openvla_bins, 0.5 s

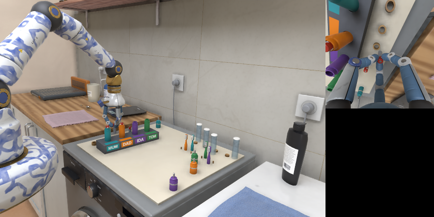R -218 72 1119, -3 97 26, -53 -23 82, 8, tips 0 -11 146, 12 6 146, -10 5 146. Base. Camera 441, 3 -96 -26

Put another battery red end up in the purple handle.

176 80 96 127 127 132 0 128 128 128 128 128 128 128 128 128 128 128 128
